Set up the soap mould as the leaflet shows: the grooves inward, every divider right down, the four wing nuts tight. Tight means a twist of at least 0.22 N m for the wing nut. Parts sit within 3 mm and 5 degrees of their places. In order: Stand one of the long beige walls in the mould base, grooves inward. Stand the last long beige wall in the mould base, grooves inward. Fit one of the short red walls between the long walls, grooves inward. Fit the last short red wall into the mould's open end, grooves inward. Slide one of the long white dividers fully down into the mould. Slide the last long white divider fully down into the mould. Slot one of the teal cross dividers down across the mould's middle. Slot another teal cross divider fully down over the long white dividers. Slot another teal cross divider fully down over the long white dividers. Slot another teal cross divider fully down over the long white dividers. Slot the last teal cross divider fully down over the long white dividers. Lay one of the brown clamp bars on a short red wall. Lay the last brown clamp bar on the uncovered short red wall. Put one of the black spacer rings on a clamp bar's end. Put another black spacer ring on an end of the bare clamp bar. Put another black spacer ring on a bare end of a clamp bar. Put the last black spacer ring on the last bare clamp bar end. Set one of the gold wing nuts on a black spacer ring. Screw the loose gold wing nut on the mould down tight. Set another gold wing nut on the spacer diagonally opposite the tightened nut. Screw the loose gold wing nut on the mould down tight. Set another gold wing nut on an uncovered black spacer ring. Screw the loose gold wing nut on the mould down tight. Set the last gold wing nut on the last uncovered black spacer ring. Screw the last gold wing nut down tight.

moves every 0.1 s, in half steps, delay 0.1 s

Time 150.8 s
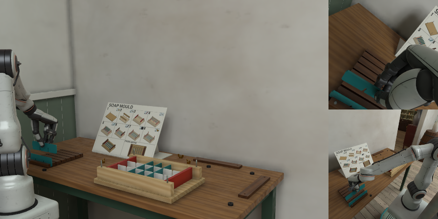C509 R346613694500600500558500581000t521556676i534575678m508576677r485561580l469559572e355509572

R542492475500516500500
R564486463501524498500
R577480454501530498500
R586480448501534498500
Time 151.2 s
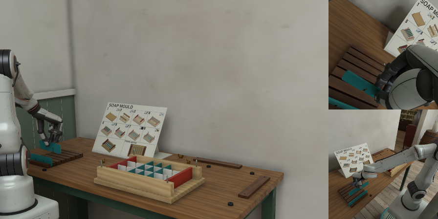C509 R357611688501600500569499572000t521556676i534575678m508576677r485561579l469559572e356509567

R591480447501536498500
R592482445501538498500
R592480445499538497500
R592480445498538496500
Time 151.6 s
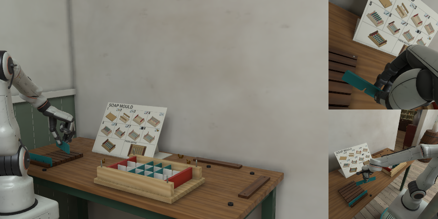C509 R379606676500600502588499548000t521556676i534575678m508576677r485561579l469559572e356511556

R594480446498538496500
R593482448498536496500
R593480448499536497500
R591480447499538494500
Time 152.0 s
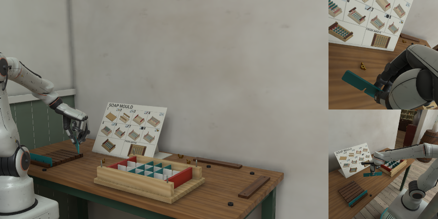C509 R399602665501600502597499523000t521556676i534575678m508576677r485561579l469559572e352511552

R591482447499538494500
R591482447498538496500
R592480445498538496500
R592480445498536496500
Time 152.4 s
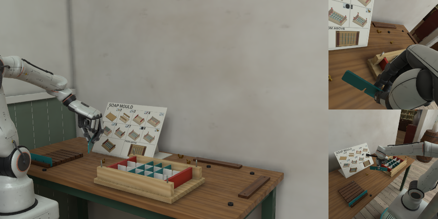C509 R417599655502600502600498498000t521556676i534575678m508576677r485561579l469559572e349511554

R594480446499536494500
R593482448498538496500
R593482448498538496500
R593482448496538495500
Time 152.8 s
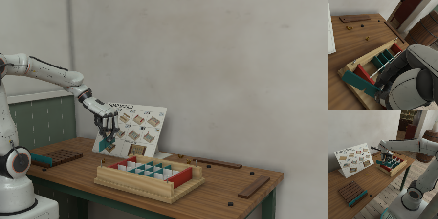C509 R437595643503600501596498471000t521556676i534575678m508576677r485561579l469559572e348510560

R591484447496536495500
R584500452498534496500
R572522458498530496500
R551546473498520496500
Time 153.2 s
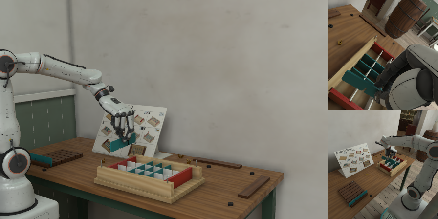C509 R456594633504600500584497447000t521556676i534575678m508576677r485561579l469559572e354509570

R529560485498510496500
R510558492
R502542497499502497500
R500522500
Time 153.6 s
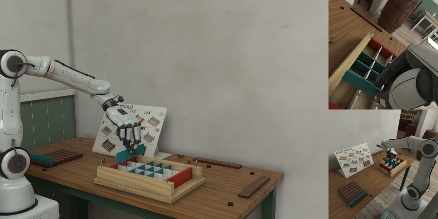C509 R461606630505600498580495441000t521556676i534575678m508576677r485561579l469559572e360509576

R500506500
hold
hold
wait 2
R497498501
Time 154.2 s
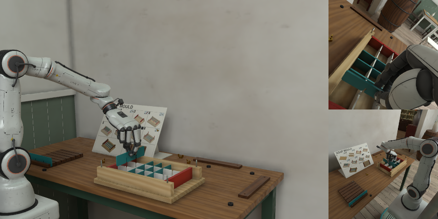C509 R462607630505600498580495440000t521556676i534575678m508576677r485561579l469559572e360509577

Rt503530487i495483492m499487493
hold
hold
R498502499
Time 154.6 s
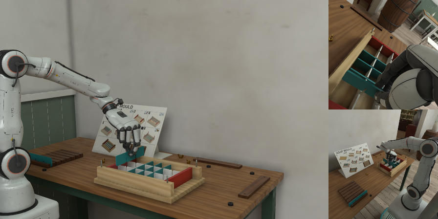C509 R461607630505600498580495440000t521556676i532575678m508576677r485561579l469559572e360509577

R501506498
R501508498
R501508498
R498508499
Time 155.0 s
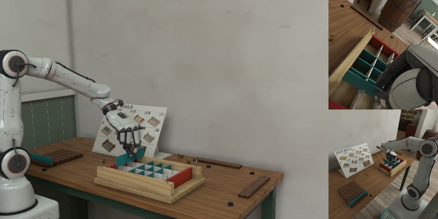C509 R461609630505600498580495440000t520556676i532575678m508576677r485561579l469559572e361509578

R498510499
R499510497
R501508498
R500506500
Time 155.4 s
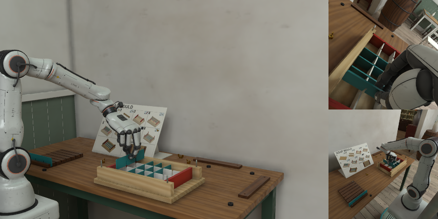C509 R461611629505600498580495440000t520556676i532575678m508576677r485561579l469559572e361510578

R500508500
R498506499
hold
hold
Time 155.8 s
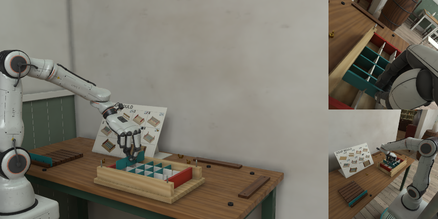C509 R461613630505600498580495440000t520556676i532575678m508576677r485561579l469559572e362510579

R499508497
R500518500
R500522500
R500522500
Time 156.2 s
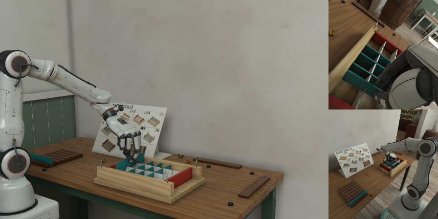C509 R461615630505600498580495440000t520556676i532575678m508576677r485561579l469559572e363510579

R500520500
R500520500
R500518500
R499518497
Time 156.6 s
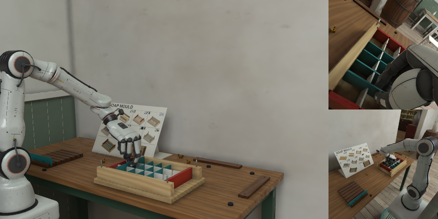C509 R462621630505600498580495440000t520556676i532575678m508576677r485561579l469559572e365510582

R499514497
R498510499
R500506500
hold
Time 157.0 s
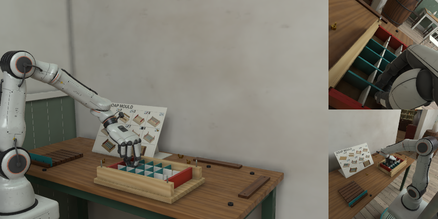C509 R462623630505600498580495440000t520556676i532575678m508576677r485561579l469559572e365510582

hold
R500500500
Rt503529488
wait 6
Rt502521492i498487495m500490495
Rt500506498i500496499m500497499r501500500l499500500
Rt500499500i500501500m500501500
Rt500499500i499501500m500501500
Rt500499500i499502500m500502500
Rt500498500i500502500m500502500r499500500l501500500
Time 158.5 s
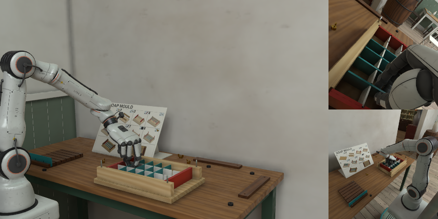C509 R462623630505600498580495440002t520554676i532577678m508577678r486561580l468559572e365510582

Rt500496500i500506500m500505500r499499502l501500502
Rt501495500i501506500m500505500r499499505l502497507
Rt501497500i501504500m501504500r500498505l501498505
Rr500498509l501498507
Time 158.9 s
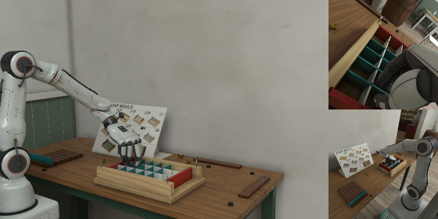C509 R462623630505600498580495440012t521549676i533583678m508583677r486559584l469557577e366510582

R498492499t501501500i501500500r500498509l501499507
R498474499t500501501
R496452500500498500500
R483432508500492500500r500500501
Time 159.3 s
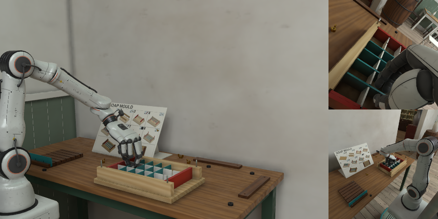C509 R462619630506600498580494441012t521550677i533583678m509583677r486557593l469556584e365510581

R463428517500486500500
R436450530500476500500
R414480542499468502500
R403498547501464503500
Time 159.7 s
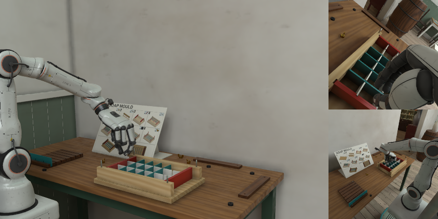C509 R451607635506600499588494452012t521550677i533583678m509583677r486557593l470556584e356509573

R403506547500462504500
R401510546500462504500
R403510547501462506500
R404510545501462506500
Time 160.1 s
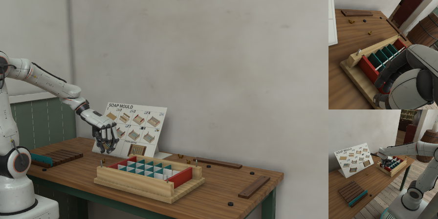C509 R430608645506600499597494478012t521550677i533583678m509583677r486557593l470556584e350510562

R404508545501462506500
R403510547501464506500
R403510547501464506500
R405510548501462506500
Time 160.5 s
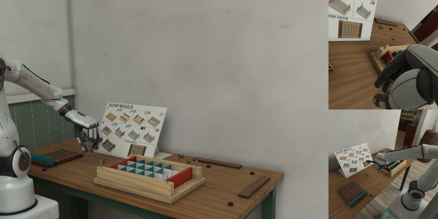C509 R408610655505600500600495506012t521550677i533583678m509583677r486557593l470556584e350511554

R406508546500462504500
R403510547500462504500
R403510547500462507500
R403510547500462507500
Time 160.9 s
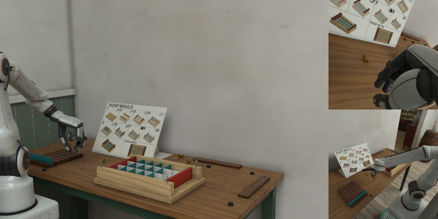C509 R387612665504600501594496534012t521550677i533583678m509583677r486557593l470556584e355511553

R403508547500462504500
R403510547500462504500
R405510548500462504500
R405508548501462506500
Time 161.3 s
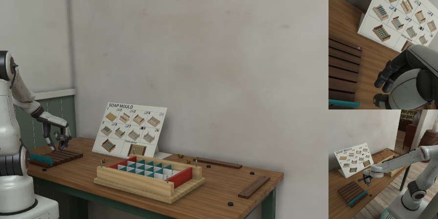C509 R366614676503600500581497558012t521550677i534583678m509583677r486557593l470556584e357510557

R406508546501462506500
R414508542500466504500
R428508534500472504500
R454516523501482506500
